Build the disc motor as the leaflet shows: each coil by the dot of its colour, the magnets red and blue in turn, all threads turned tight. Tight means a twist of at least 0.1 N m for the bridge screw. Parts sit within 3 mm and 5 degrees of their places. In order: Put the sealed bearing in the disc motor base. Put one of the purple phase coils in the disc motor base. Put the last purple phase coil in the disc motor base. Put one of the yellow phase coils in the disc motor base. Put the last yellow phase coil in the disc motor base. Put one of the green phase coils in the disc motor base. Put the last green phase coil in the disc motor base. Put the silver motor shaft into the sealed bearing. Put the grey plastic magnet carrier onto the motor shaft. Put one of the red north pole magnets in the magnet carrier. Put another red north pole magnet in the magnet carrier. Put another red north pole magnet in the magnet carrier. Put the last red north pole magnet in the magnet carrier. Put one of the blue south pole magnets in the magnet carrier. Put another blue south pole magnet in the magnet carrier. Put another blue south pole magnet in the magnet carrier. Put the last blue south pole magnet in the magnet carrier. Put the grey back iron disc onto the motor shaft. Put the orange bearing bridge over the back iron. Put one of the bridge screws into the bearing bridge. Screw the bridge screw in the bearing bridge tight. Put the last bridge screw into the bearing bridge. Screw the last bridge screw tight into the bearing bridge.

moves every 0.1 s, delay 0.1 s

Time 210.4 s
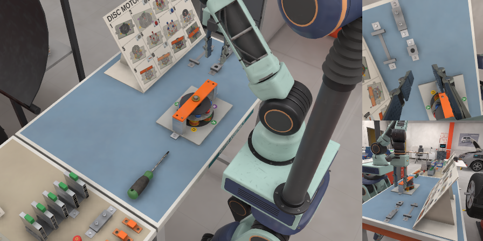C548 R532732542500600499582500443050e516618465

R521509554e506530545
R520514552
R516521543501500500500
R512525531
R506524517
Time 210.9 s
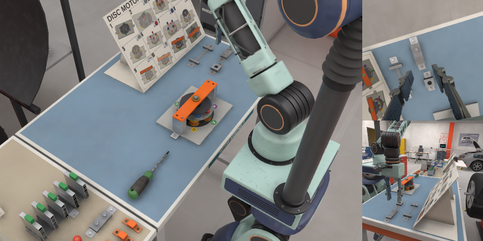C548 R543740568500600498581499442050e520635490

R501520507
R500510502
hold
hold
hold
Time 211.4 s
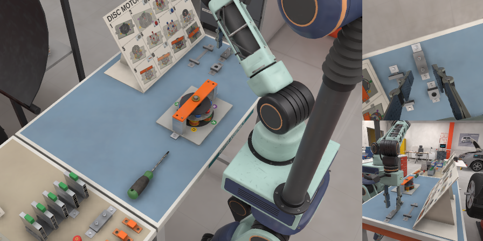C548 R544747571500600499581500442050e522641495

R499504499500500500471
R500509499
R500510500
R500509500
R500507500
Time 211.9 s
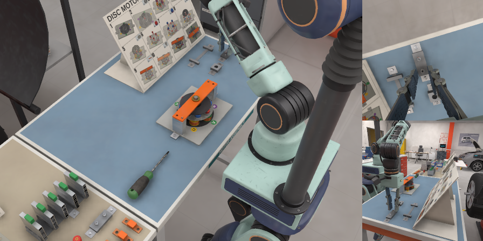C548 R544750571500600499581500442021e522642496

R500505500
hold
hold
hold
R500500499500500500479
hold
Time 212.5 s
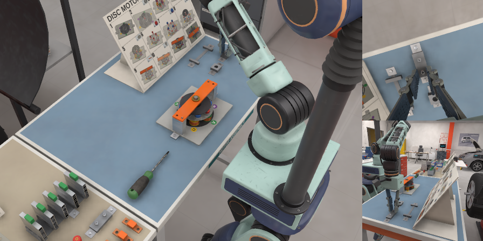C548 R544752571500600499581500442021e522643496

hold
hold
hold
hold
hold
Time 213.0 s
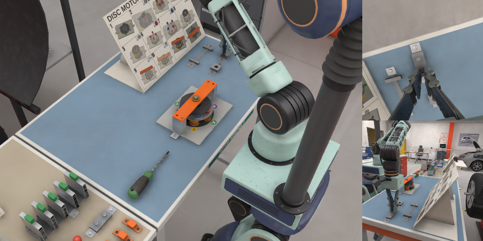C548 R544752571500600499581500442010e522643496

hold
R500492500
R500483500
R499474498500499500500e498489491
R498469495500496500500
R495472489500486500500
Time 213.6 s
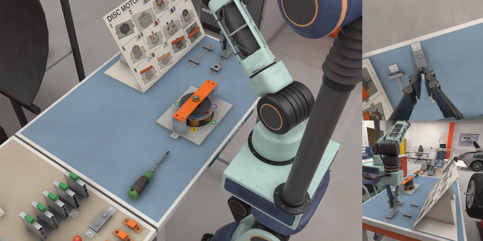C548 R544745571500600500582500442009e521639494

R493476483500476500500
R490482478499470499500
R488486475499468499500
R486489473499466500500
R486491471499466500500
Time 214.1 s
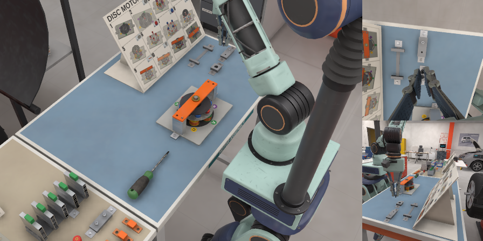C548 R539733561500600500599500484009e523626483

R486493470499466500500e504480476
R486494470500466500500
R485495469500466500500
R485496468499467499500
R484497468499467499500
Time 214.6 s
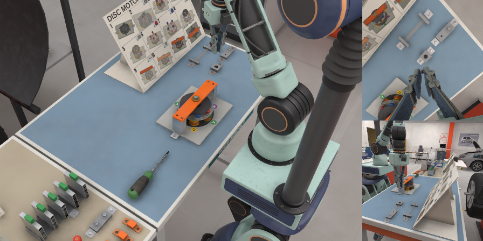C548 R531729544500600501588500548009e527613469

R484498468499467500500
R484498467499466500500
R484498467499466500500
R484498467499466500500
R484499467499467500500
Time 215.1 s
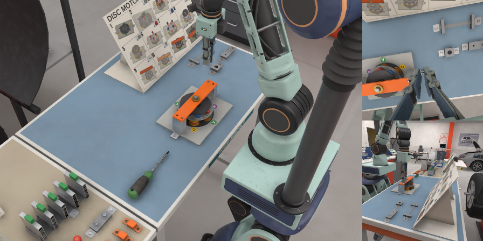C548 R522728526500600500541500591009e534605457

R484499466500467500500
R484499467500466500500
R484500466499466500500
R484500467499467500500
R484500467499467500500
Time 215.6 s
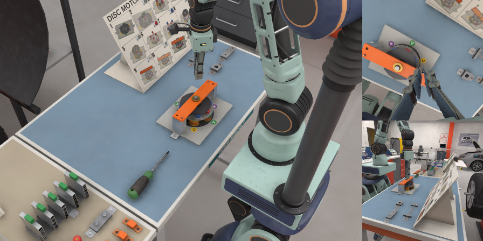C548 R514728508500600500478500597009e542599448

R484500467499466500500
R484501467500466500500
R485501468500467500500
R485502468499467500500
R485502469499467500500
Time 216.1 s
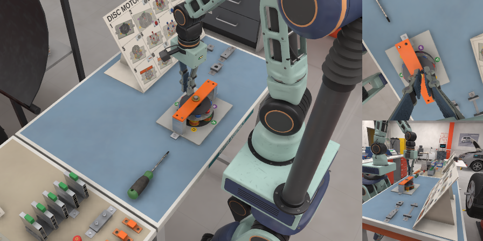C548 R505728490501600501423500564009e547597441

R486503473499469501500
R489504476499473501500
R492507481499484500500
R494510487500494500500
R496508493
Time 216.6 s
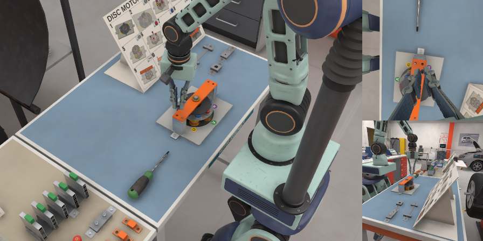C548 R498730475500600500402500518009e547597439

hold
hold
hold
hold
R500501501
R500503501
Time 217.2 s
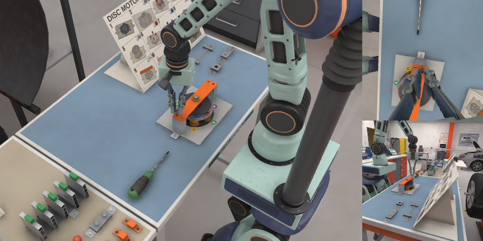C548 R497732474500600500401500517009e545597439

R500505501
R501505500
R501504500
R500504500e494501499
R500504500
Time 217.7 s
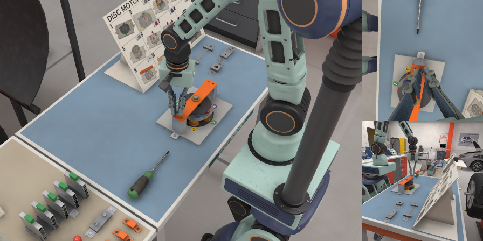C548 R497734474500600500401500517009e544598440

R500504499
R500502500
R500500500
hold
hold
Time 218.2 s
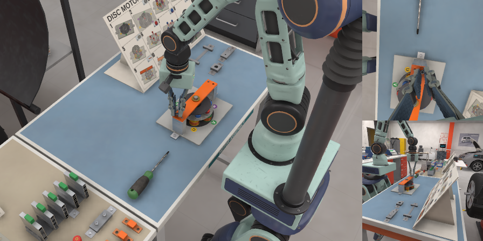C548 R497735474500600500401500517009e542598440

hold
hold
hold
R500500500500524500500
R499500499499549500500
R499500499499557500500
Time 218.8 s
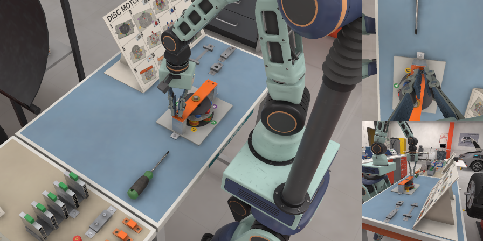C548 R497735474500600500405500531009e542598439

R499500499500557500500
R499500499500557500500
R499500500500557500500
R498500500500558500500
R498500500500557500500
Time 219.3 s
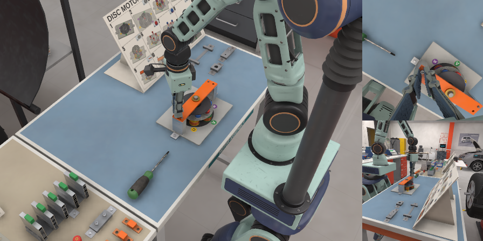C548 R498735474501600500483500599009e540598437

R498500500500557501500e495501492
R498500501500557501500
R498500501500558500500
R499500501500558500500
R499500501501557500500
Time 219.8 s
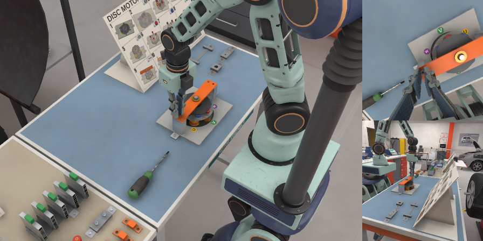C548 R497736473500600499580500560009e538599434

R499500501501553500500
R499500501501533500500
R500500502500512500500
hold
hold
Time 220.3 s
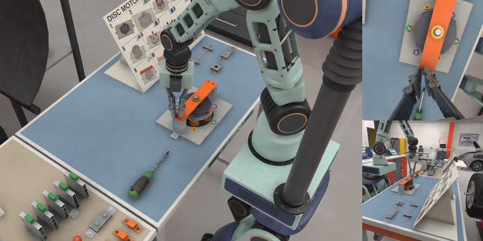C548 R497736473500600499600500491009e536599431

R500500500500500500500
hold
hold
hold
R500500501500500500510
R500500500500500500508
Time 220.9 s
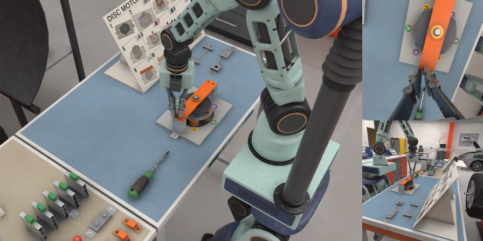C548 R497736473500600499600500491009e536599431

R500500500
hold
R500500500500498500500
R499500503501480500500
R498499506501458500500
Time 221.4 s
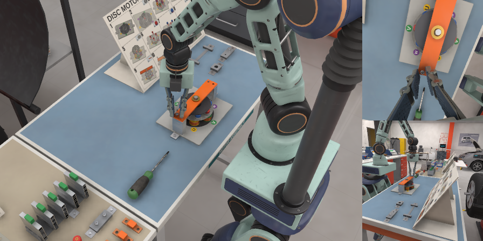C548 R497736473500600499600500496018e536599431

R497499505500446500500
R496500502500443500500
R497502499500442500500
R498502497500443500500
R499502496500443500500
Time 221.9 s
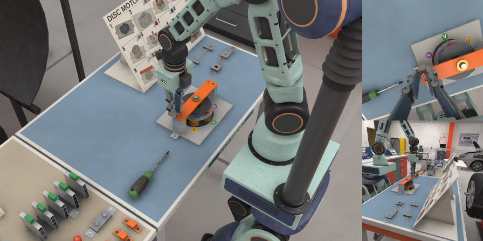C548 R496736475500600500555500583018e537599436

R499502496500443500500
R500502497499443500500
R501501497499445500500
R501500497500462500500
R500500498500485500500
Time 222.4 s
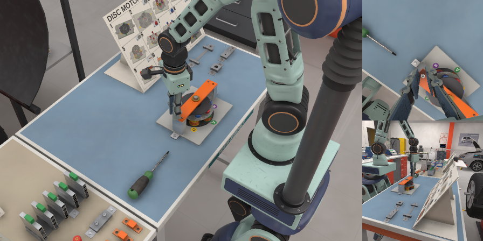C548 R496737473500600500456501590018e539599439

hold
hold
R500500501500501500482
hold
hold
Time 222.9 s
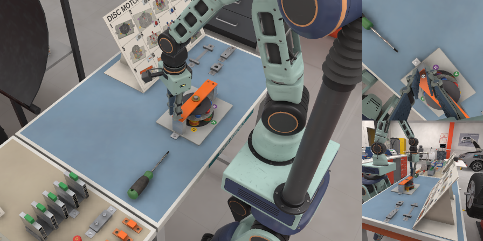C548 R496737473501600500451501587014e540598439

hold
hold
hold
R499500500500501500500
R499500501500519500500
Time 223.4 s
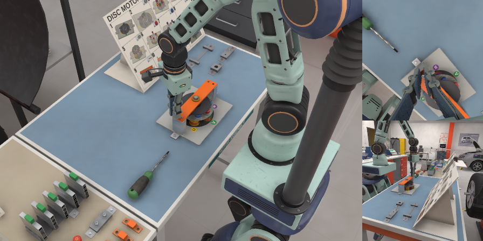C548 R496737473501600500451501587009e540598439

R499501503500542500500e494501494
R499501504500554500500
R500501504501557500500
R501501504501557500500
R501501504500557500500
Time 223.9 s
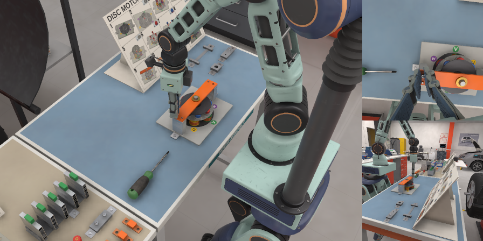C548 R495737474500600499534500594009e537599437

R502501503500557500500
R503501503501557500500
R503501502501557500500e494501489
R503501501501556500500
R502501501500538499500
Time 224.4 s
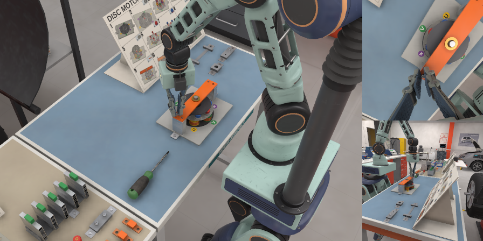C548 R497737475500600499599500514009e535600434

R501500501500515499500
hold
hold
R500500500500499500510
R500500500500499500508
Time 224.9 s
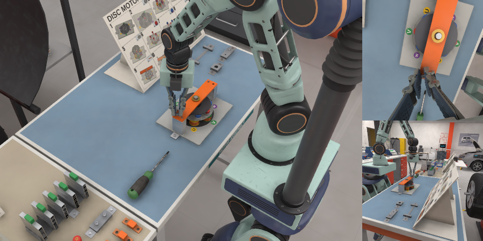C548 R497737475500600499600500490009e533600432

R500500500
R500501500
R500501500500498500500
R499501500500480500500
R497500500500457500500
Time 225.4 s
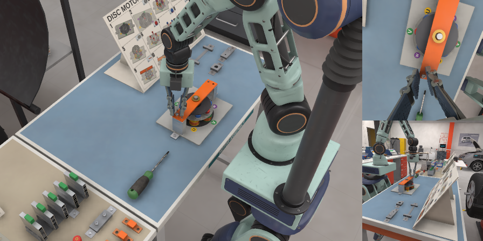C548 R497736476500600500600500495017e534600432

R496500499500445500500
R497500498500443500500
R497500497500444501500
R497500497500443501500
R498500497500443500500
